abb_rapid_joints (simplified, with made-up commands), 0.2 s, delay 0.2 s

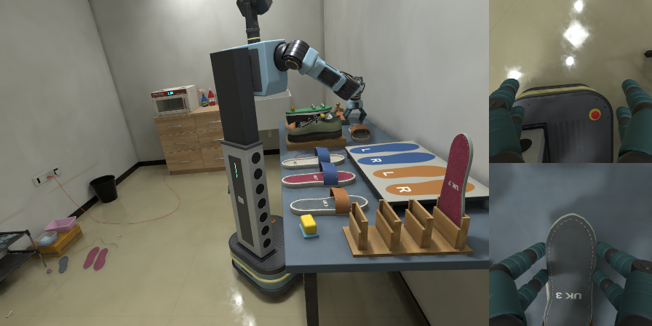R joints 46 28 -49 68 51 -80 72, 573 -209 860, 12 9 -99, 70 -71 2, 51, tips 18 -33 131, 19 34 131, -19 34 131, -19 -33 131. L joints -2 16 -113 36 -17 -40 -55, 14 275 497, 16 24 -96, 99 -7 14, 112, tips 19 66 131, 19 -66 131, -19 -66 131, -19 66 131. Torso joints 778. Base. Camera -838 -1024 1281, 54 76 -37, 77 -62 -14
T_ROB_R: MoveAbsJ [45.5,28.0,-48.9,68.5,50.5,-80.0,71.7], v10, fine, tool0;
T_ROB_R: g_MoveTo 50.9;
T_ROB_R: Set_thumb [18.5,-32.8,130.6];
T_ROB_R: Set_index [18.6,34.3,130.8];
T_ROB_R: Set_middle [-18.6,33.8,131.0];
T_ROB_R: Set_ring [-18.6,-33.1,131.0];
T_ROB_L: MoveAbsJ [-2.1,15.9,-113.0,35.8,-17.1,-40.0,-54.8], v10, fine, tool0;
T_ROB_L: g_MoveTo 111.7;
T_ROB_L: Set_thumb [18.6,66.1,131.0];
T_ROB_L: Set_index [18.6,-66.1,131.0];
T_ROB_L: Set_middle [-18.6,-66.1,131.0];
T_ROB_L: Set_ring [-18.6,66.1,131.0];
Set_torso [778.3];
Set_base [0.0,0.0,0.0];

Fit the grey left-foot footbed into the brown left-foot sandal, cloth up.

T_ROB_R: MoveAbsJ [42.0,32.3,-49.4,73.2,50.5,-82.6,72.7], v100, fine, tool0;
T_ROB_R: g_MoveTo 36.0;
T_ROB_R: Set_thumb [18.4,-16.7,127.6];
T_ROB_R: Set_index [18.6,8.1,124.8];
T_ROB_R: Set_middle [-18.6,8.6,125.1];
T_ROB_R: Set_ring [-18.6,-8.1,125.0];
